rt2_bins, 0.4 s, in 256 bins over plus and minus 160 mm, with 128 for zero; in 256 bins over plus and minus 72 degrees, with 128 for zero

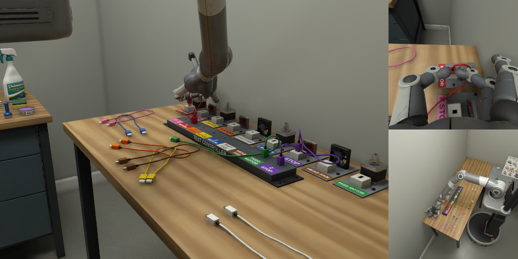R 714 335 58, 21 77 -61, 98 -21 8, 8, tips 0 -17 159, 30 95 176, 0 14 161, -30 99 176. Base. Camera -84 -749 378, 57 76 -31, 80 -60 -1

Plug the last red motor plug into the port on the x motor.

0 128 129 126 128 128 128 255 128 128 128 128 128 128 128 128 128 128 128 128 128 128 128
